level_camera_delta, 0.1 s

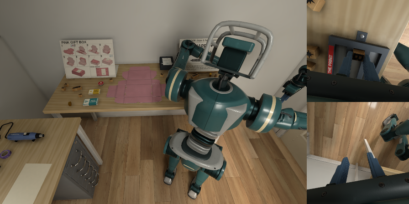R 767 653 633, 0 100 1, -85 0 -52, 42. L 478 761 816, 0 100 0, 3 0 -100, 25. Base. Camera 801, -1 72 69, 100 1 0

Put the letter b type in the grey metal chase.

R500500500 L502507500500500500494
